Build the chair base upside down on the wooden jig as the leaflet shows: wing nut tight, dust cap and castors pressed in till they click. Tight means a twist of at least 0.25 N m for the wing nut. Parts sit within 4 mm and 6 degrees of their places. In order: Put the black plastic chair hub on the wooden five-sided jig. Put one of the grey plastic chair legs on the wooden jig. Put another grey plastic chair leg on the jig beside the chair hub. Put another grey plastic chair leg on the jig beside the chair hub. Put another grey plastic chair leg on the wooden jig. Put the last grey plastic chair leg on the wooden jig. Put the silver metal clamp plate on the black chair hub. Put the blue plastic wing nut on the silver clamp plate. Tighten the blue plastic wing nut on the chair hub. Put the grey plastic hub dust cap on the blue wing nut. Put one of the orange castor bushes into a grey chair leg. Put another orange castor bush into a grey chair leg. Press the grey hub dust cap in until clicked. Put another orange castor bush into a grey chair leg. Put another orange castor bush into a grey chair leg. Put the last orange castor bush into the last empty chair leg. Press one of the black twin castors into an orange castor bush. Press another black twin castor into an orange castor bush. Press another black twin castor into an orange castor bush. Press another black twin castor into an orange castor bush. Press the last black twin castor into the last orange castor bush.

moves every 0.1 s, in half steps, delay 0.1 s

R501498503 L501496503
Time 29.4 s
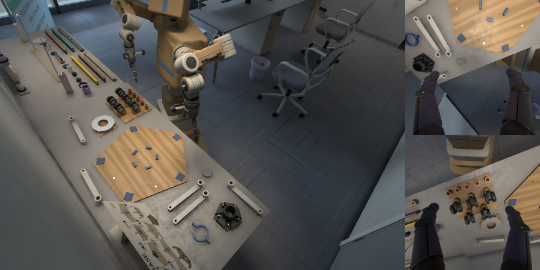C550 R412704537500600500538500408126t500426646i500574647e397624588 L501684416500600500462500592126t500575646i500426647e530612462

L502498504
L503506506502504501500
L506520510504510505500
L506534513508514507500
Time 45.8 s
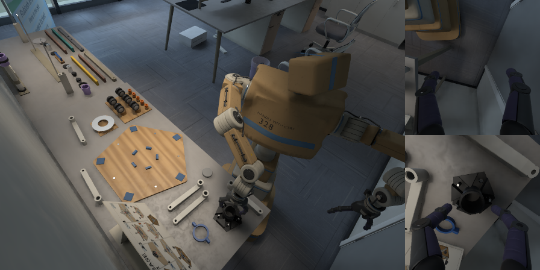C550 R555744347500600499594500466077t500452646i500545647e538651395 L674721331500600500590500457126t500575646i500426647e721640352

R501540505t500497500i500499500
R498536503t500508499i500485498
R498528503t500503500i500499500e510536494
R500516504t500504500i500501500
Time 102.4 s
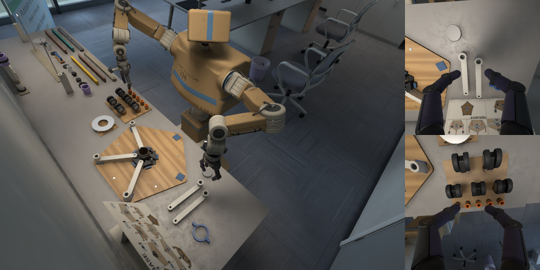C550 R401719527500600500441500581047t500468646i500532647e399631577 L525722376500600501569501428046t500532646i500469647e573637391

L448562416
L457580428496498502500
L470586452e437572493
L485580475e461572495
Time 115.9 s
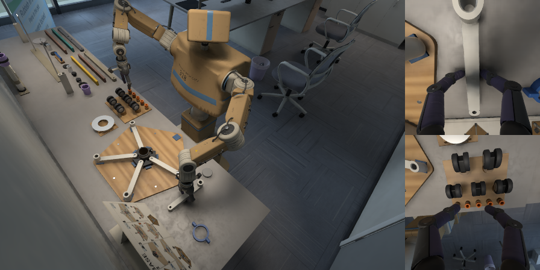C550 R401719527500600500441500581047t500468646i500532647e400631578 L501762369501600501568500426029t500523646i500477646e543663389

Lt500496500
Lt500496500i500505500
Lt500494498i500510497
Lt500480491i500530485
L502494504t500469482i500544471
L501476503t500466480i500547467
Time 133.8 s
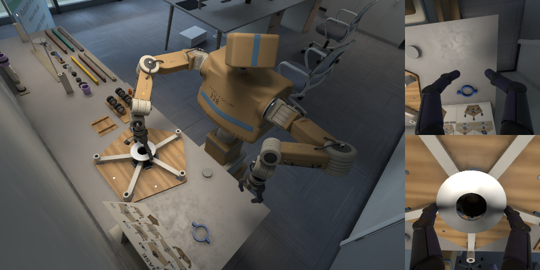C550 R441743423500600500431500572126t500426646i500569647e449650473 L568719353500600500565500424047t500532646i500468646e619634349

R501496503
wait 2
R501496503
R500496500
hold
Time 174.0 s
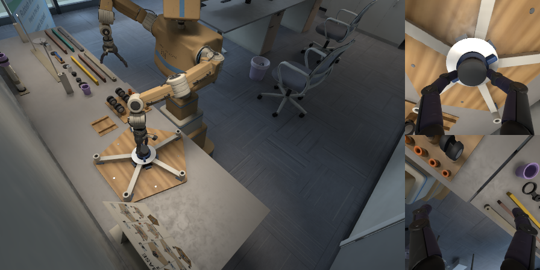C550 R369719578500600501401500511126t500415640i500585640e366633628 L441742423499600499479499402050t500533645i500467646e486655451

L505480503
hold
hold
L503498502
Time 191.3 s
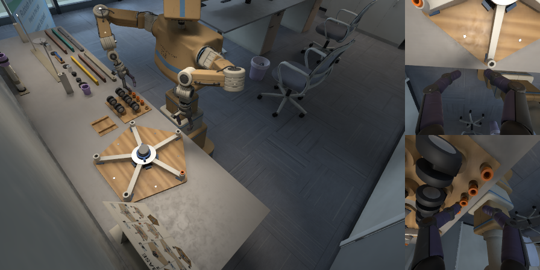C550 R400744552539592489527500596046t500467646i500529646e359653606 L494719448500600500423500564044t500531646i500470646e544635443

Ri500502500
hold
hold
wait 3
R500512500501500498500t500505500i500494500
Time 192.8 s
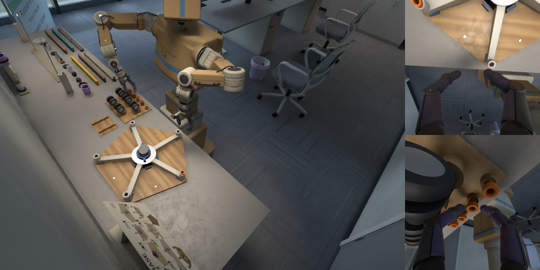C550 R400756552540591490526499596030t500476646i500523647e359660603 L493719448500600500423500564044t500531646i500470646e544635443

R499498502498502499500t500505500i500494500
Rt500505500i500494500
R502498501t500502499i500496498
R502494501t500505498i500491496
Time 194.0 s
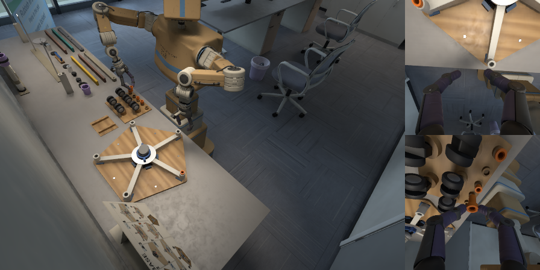C550 R402732538535592484542500591020t500481646i500517647e361647600 L493719448500600500423500564044t500531646i500470646e544635443

R527474384499540502500e532484410
R526484381499542502500t500505498i500493497e540492405
R525492383497542501500
R525500383496540500500i500493498
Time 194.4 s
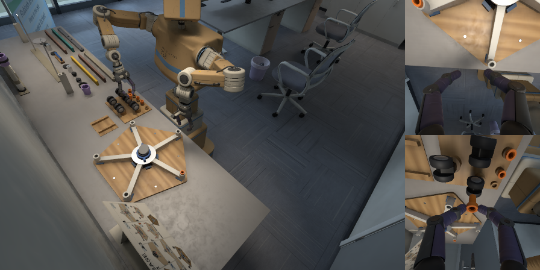C550 R408727511528593476567499574020t500481646i500517647e368643580 L493719448500600500423500564044t500531646i500470646e544635443

R524512384496540500500
R522522392494538499500 L501496503
R517534412494532499500
R513542435496524500500
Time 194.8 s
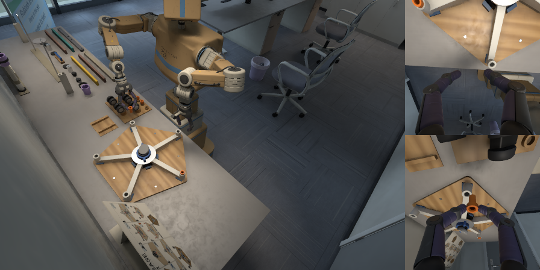C550 R413731486521592467585499552020t500481646i500517647e379648561 L494719448500600500423500564044t500531646i500470646e544635443

R504542465496514500500
R500534488
R498520499496502502500
hold
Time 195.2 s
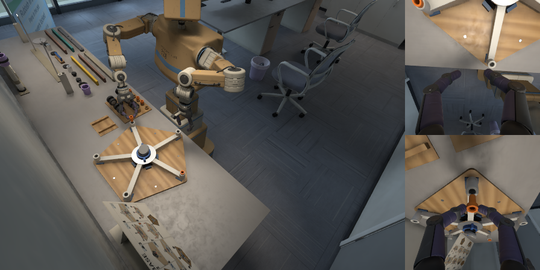C550 R414739478519591464590499544020t500481646i500517647e386656554 L494719448500600500423500564044t500531646i500470646e544635443

hold
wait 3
R498496503
hold
hold
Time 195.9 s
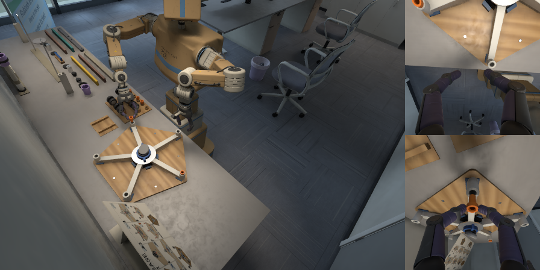C550 R414739479518591463590500544020t500481646i500517647e386656554 L494719448500600500423500564044t500531646i500470646e544635443

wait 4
R500506504501500498500
R500516504
R501522505
R501522505
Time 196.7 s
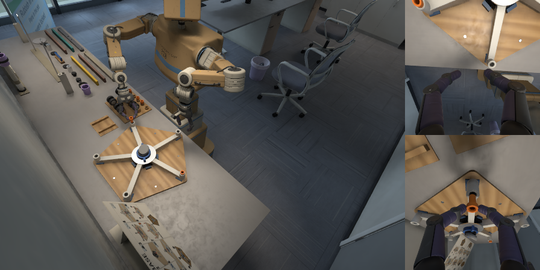C550 R414741479519591464590499544020t500481646i500517647e386658554 L494719448500600500423500564044t500531646i500470646e544635443

R500522504
R501522503
R501518503
R501512503
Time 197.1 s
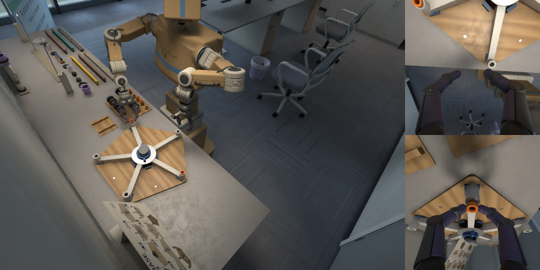C550 R414746479519591464590499544020t500481646i500517647e386662554 L494719448500600500423500564044t500531646i500470646e544635443

hold
R500500504
hold
Rt500504499i500493498
Rt500503499i500495498
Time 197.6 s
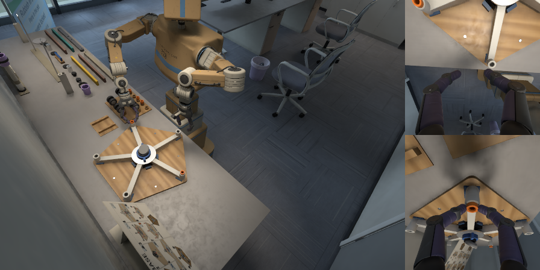C550 R414749479519591463590499544020t500481646i500517647e386663554 L494719448500600500423500564044t500531646i500470646e544635443

Rt500501500i500498500
R500498504t500499500i500501500
Rt500497500i500503500
Rt500495500i500505500
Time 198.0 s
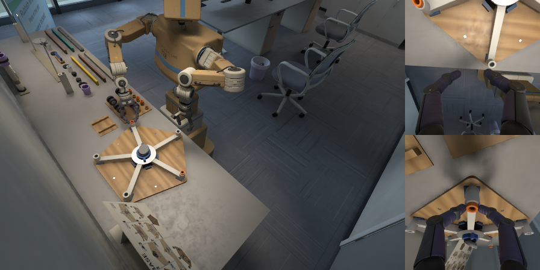C550 R414749479519591463590499544021t500480646i500518647e386663554 L494719448500600500423500564044t500531646i500470646e544635443

Rt500487500i500515500
Rt500491500i500513500
Ri500508500
hold
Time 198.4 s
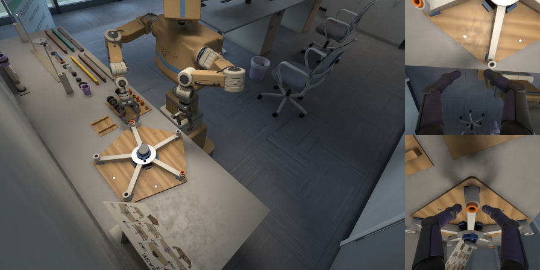C550 R414749479519591464590499544043t500469646i500529647e386663554 L494719448500600500423500564044t500531646i500470646e544635443

R501496503
hold
R501496503
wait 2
L480498495t500512500i500488500
L455498482501498498500t500518500i500482500
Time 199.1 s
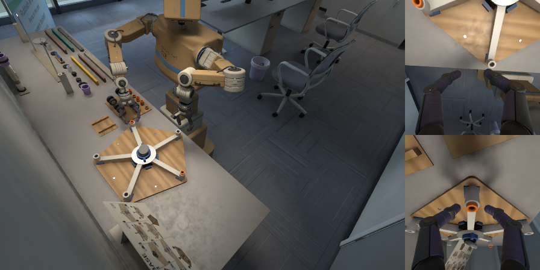C550 R414749479519591464590499544046t500469646i500531647e386663554 L493719448500600500423500564045t500531646i500470646e544635443

L425498470
L403500459501498498500e398486500
L390504454501496498500e382494507
L383508450501496498500e373508515
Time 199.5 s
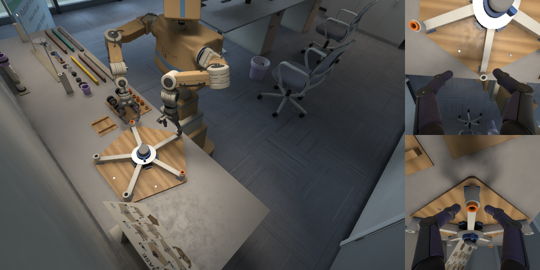C550 R414749479519591464590499544046t500469646i500531647e386663554 L475720439502600502422501562079t500548646i500453647e528632442

L382516449502496501500e364522526
L388524450500496500500
L404534457
L427540471499498502500
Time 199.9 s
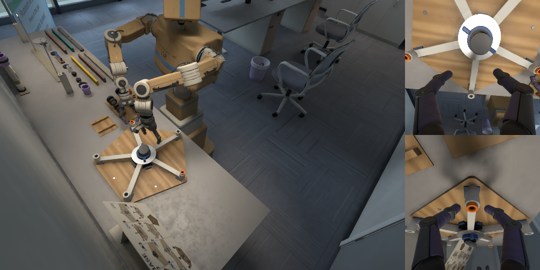C550 R414749479519591464590499544046t500469646i500531647e386663554 L450725428504600504420501560080t500549646i500452646e498636448

L455540482
L481532493
L496516500
L502504501
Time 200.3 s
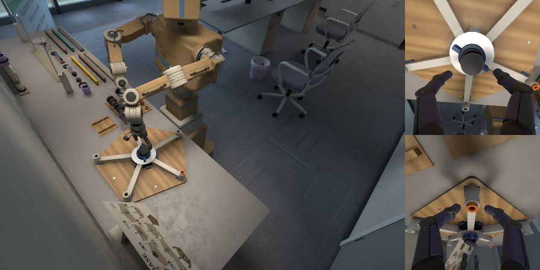C550 R414749479519591464590499544046t500469646i500531647e386663554 L441733424503600505419500559080t500549646i500452646e483647455

hold
hold
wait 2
L503496506
L505496508
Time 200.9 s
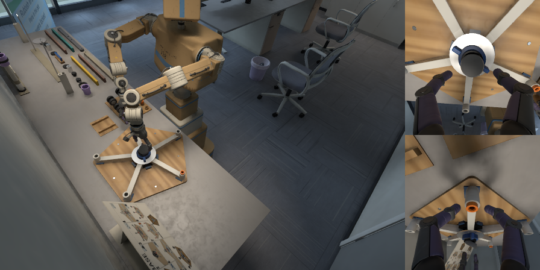C550 R414749479519591464590499544046t500469646i500531647e386663554 L441734424503600504420500559080t500549646i500452646e483648455

hold
hold
hold
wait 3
L504510505497502501500t500495500i500506500
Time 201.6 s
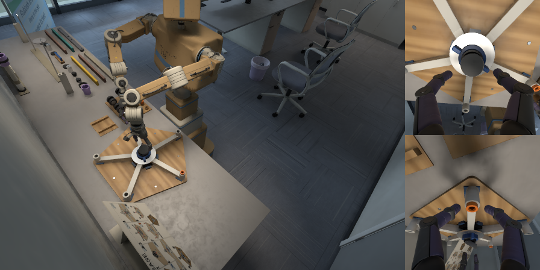C550 R414749479519591464590499544046t500469646i500531647e386663554 L441734424503600504419500559080t500549646i500452646e483647455

L504524505t500482499i500524498e494530499
L505530503t500495500i500507500e490536501
L502532504t500480497i500527495
L501528505t500506500i500491501
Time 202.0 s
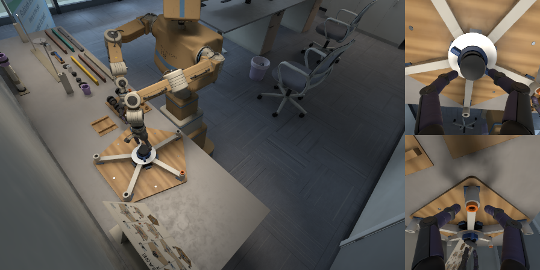C550 R414749479519591463590499544046t500469646i500531647e386663554 L442738424503600503420500560054t500537646i500467646e483651454

L501518505
L504512505t500511501i500486502
Lt500505500i500492500
Lt500501500i500497500
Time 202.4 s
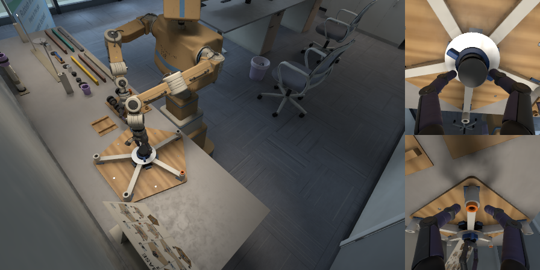C550 R414749479519591463590499544046t500469646i500531647e387663554 L442743424503600503420500560066t500542646i500459647e482655455

L503496506i500500499
Li500501500
hold
Lt500494500i500506500
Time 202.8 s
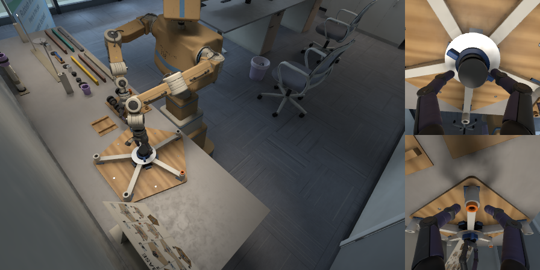C550 R414749479519591463590499544046t500469646i500531647e386663554 L442744424503600503420500560070t500543646i500457646e483655454

Lt500488500i500512500
Lt500488500i500512500
Lt500493500i500507500
Lt500497499i500506499
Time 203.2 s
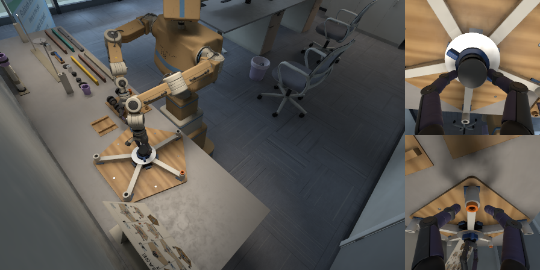C550 R414749479519591463590499544046t500469646i500531647e386663554 L442743424503600503420500560054t500535646i500465647e483655454

Lt500490497i500516496
Lt500483496i500526493
Lt500483496
Lt500481496i500527493
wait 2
L502484504496500502500
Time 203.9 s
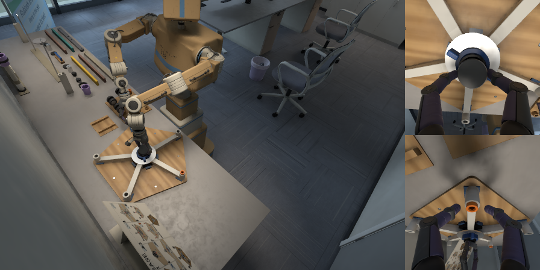C550 R414749479519591464590499544046t500469646i500531647e386663554 L442744424503600503420500560051t500534646i500466646e483655454

L504472505492500505500
L506478506488500509500
L504486505480500514500
L502492504475500518500
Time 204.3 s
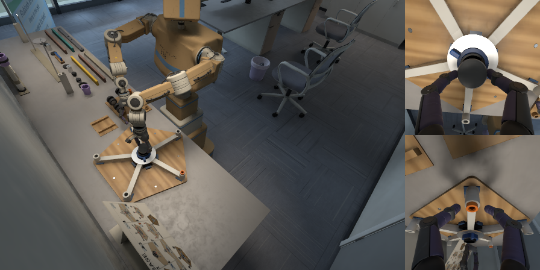C550 R414749479519591463590499544046t500469646i500531647e386663554 L442740424499600497420501560051t500534646i500466646e489650450

L501496505474500520500
L501498505477500519500
L500498504477500519500
L500500504478500517500
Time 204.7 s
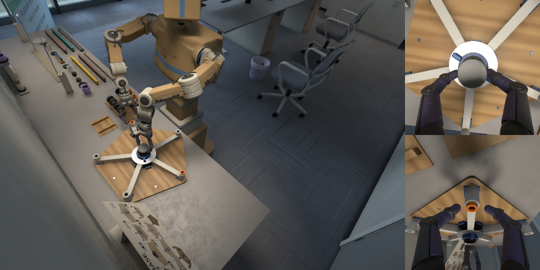C550 R414749479519591464590499544046t500469646i500531647e386663554 L442740424485597479420501560051t500534646i500466646e501648444

L501500505483500513500
L502498504491500507500
L501498503496500502500
hold
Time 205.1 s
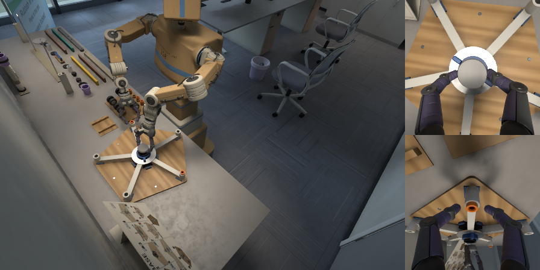C550 R414749479519591464590499544046t500469646i500531647e386663554 L442740424476592468420500560051t500534646i500466646e505649442

hold
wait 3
L499496502
hold
hold
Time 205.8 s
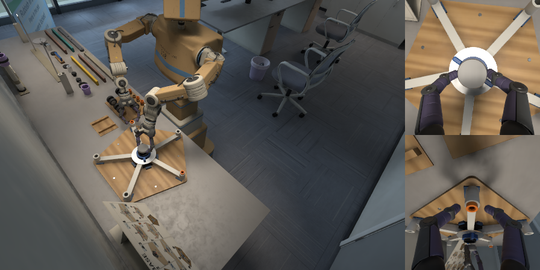C550 R414749479519591464590499544046t500469646i500531647e386663554 L441740424476591467420500560051t500534646i500466646e505649442

hold
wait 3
L499510502502500497500t500474492i500538486
L497520501502500492500t500472491i500540485
L499518502t500471491i500541484
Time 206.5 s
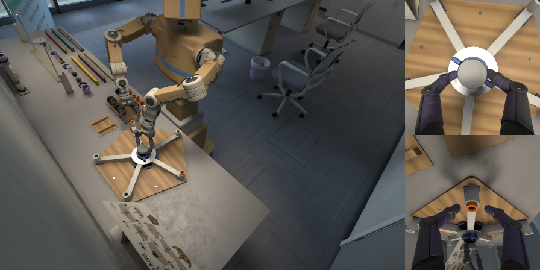C550 R414749479519591463590499544046t500469646i500531647e386663554 L441741424477592468420501560051t500534646i500466646e504649442

L500514504
L501512503
L502510501
L500510500
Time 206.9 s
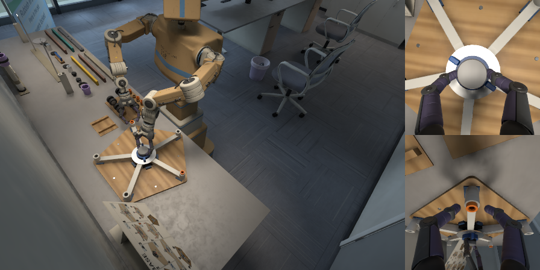C550 R414749479519591463590499544046t500469646i500531647e386663554 L441745424479592468420502560050t500533646i500466646e502652443

L500514500
hold
L500510500
L502502501
